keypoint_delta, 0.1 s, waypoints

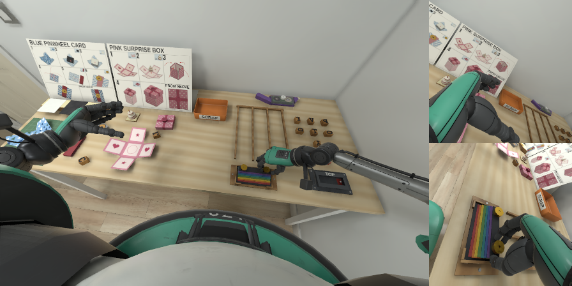R 211 571 247, 2 100 0, -88 1 48, 29, tips 15 25 124, 24 69 125, 6 69 125, -10 42 62, -22 40 56. L -280 333 303, 88 34 33, 33 4 -94, 96, tips 15 12 123, 21 -106 124, 4 -106 125, -13 -107 122, -28 -104 102. Base. Camera 618, 0 84 55, 100 0 0

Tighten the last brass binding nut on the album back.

R501500502508500519487500480t500501500m500500500r500500502l501500502 L500500500 B500500500
